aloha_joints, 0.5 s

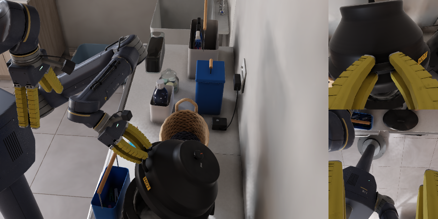R joints 158 0 -124 53 -80 148 143, 447 0 689, 0 0 -100, 39 -92 0, 110. L joints 125 35 -98 119 -150 118 63, 613 189 438, 75 24 -62, 36 -93 8, 21. Camera 1090 -393 1282, -43 62 -66, 83 55 -2
[2.183, 0.619, -1.704, 2.076, -2.617, 2.051, 1.098, 0.19, 2.749, 0.000, -2.163, 0.925, -1.401, 2.583, 2.493, 1.00]

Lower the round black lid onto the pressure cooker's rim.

[2.185, 0.576, -1.813, 2.249, -2.664, 2.041, 1.339, 0.12, 2.749, 0.000, -2.163, 0.924, -1.401, 2.583, 2.492, 1.00]
